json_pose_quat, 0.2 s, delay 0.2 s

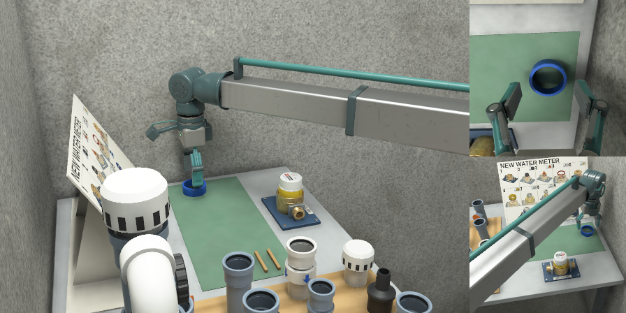R 722 -712 46, 0 0 -100, 1 -100 0, 74. Camera 924 369 594, -25 -87 -42, -96 28 -1
{"arm": {"position": [0.722, -0.712, 0.046], "rotation": [0.001, 1.000, 0.007, 0.000], "gripper": 0.074}}

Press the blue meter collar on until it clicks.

{"arm": {"position": [0.722, -0.713, 0.021]}}
